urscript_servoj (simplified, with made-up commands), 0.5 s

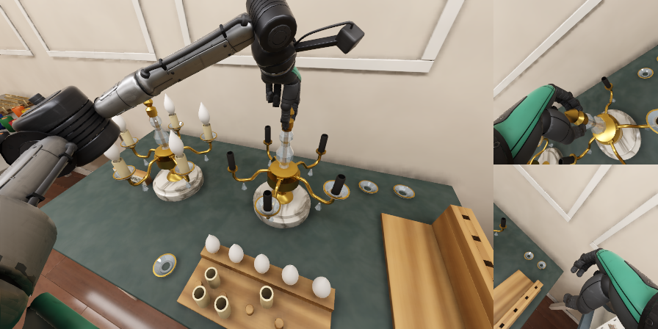R joints 138 61 -94 84 98 -86 13, 541 -330 466, 1 0 -100, 98 20 1, 41, tips 15 19 124, 23 75 125, 6 75 125, -10 40 66, -22 39 60. L joints 98 41 -69 104 62 -93 60, 560 119 303, -1 0 -100, -100 -5 1, 22, tips 16 -28 125, 24 -65 126, 6 -65 126, -10 -40 66, -21 -39 60. Torso joints 220. Base. Head 23 32. Camera 150 34 519, 69 33 -64, 38 -92 -6
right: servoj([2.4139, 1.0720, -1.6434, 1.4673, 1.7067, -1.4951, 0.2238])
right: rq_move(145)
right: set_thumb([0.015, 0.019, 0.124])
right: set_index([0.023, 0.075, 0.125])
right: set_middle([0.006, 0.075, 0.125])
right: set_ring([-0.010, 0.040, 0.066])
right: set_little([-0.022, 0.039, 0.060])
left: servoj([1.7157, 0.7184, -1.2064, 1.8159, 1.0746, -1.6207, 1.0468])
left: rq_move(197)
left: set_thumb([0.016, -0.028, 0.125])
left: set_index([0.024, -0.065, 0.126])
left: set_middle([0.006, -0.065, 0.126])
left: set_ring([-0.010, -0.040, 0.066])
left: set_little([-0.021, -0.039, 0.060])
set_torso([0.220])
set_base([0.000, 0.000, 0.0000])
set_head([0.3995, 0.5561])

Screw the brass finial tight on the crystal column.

right: servoj([2.4135, 1.0735, -1.6438, 1.4702, 1.7063, -1.4945, 0.2249])
right: set_little([-0.021, 0.039, 0.060])
left: servoj([1.5981, 0.7643, -1.0502, 1.5917, 1.6024, -1.3734, -0.1724])
left: rq_move(242)
left: set_thumb([0.016, -0.042, 0.121])
left: set_index([0.022, -0.056, 0.123])
left: set_middle([0.006, -0.058, 0.123])
left: set_ring([-0.010, -0.040, 0.061])
left: set_little([-0.020, -0.039, 0.056])
set_base([0.000, 0.000, -0.0002])
